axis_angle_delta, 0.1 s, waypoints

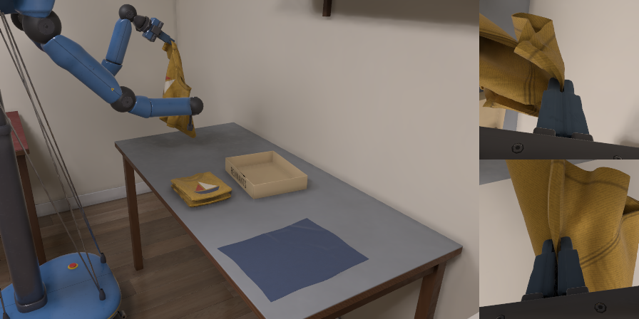R 670 40 1012, 19 92 -35, -98 18 -6, 7. L 650 116 1323, 83 -5 -56, 56 2 83, 3. Base. Camera -100 -1728 1553, 48 79 -38, 86 -52 1

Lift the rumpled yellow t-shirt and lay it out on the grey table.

right position: -0.4 -4.5 3.0; rotation: -0.56 -0.70 -0.44 12.0; gripper: 0.5
left position: -0.1 1.0 -1.0; rotation: -0.50 -0.49 -0.71 0.2; gripper: 0.0
base: 0.0 0.0 0.0
